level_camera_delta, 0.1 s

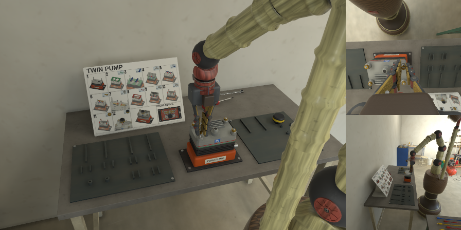R 100 592 733, 1 100 0, -96 1 -27, 12. Base. Camera 1582, 0 59 81, 100 0 0

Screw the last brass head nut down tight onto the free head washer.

R500503500500501500496 B500500500
